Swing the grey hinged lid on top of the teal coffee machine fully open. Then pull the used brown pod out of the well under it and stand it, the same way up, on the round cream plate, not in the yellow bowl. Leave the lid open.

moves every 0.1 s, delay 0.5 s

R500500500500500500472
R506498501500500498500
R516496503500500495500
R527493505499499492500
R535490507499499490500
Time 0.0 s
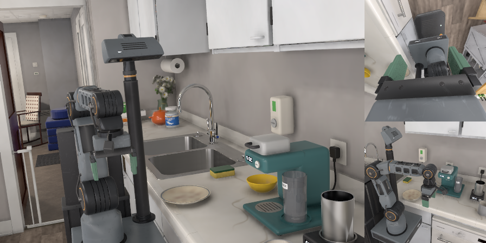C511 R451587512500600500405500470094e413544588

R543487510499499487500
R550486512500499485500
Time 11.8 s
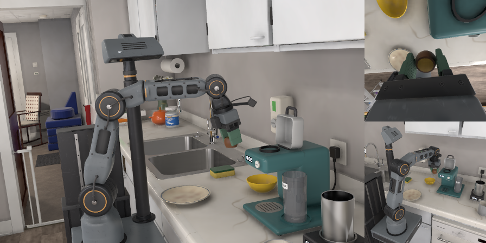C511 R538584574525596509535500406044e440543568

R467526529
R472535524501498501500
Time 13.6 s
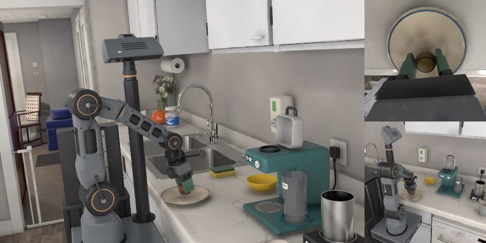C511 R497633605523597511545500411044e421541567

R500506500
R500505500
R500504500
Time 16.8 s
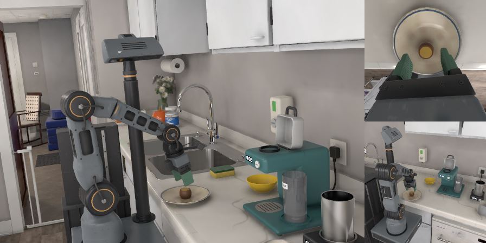C511 R495624604523597511545500411064e414541563

hold
hold
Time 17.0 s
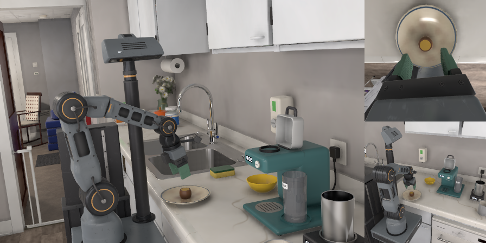C511 R493616603524596512545500411064e407543560

hold
hold
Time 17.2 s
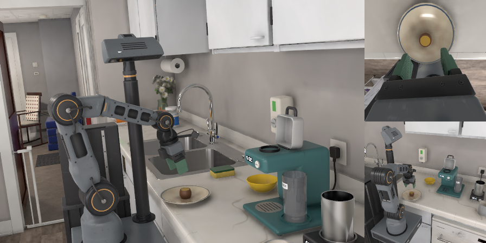C511 R492613602523597511545500411064e407543560

hold
hold
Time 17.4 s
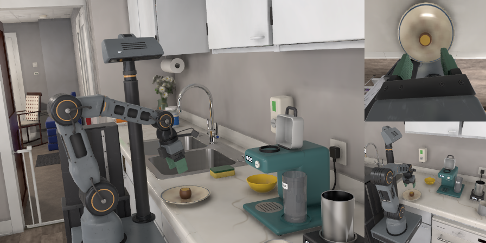C511 R492613602523597511545500411064e406543560

hold
hold
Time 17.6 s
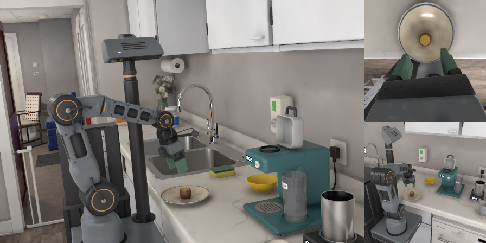C511 R492613602523597511545500411064e407543560

hold
hold
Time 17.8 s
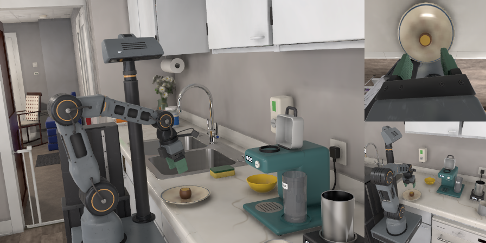C511 R492613602523597511545500411064e407543560

hold
hold
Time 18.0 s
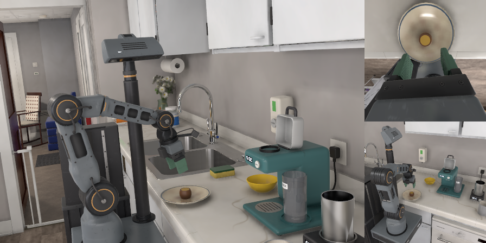C511 R492613602523597511545500411064e407543560

hold
hold
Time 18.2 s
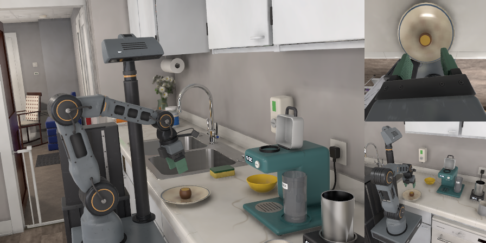C511 R492613602523597511545500411064e407543560

done
